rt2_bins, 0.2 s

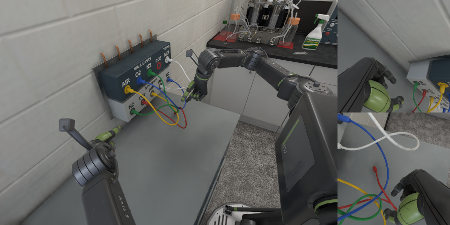R 475 -263 195, 50 45 -74, -25 -74 -62, 17, tips 15 25 125, 15 69 125, 6 44 74, -10 40 66, -22 39 59. L 622 82 285, 5 -96 -27, -77 -21 60, 17, tips 15 -24 124, 15 -69 125, 7 -43 74, -10 -40 66, -21 -39 59. Base. Camera 306 371 694, 28 -69 -66, -94 -35 -4

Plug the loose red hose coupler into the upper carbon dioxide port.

0 122 135 116 129 126 129 210 128 128 128 128 128 128 128 128 128 128 128 128 128 128 128 128 128 128 128 128 128 211 128 128 128 128 128 128 128 128 128 128 128 128 128 128 128 128 128 128
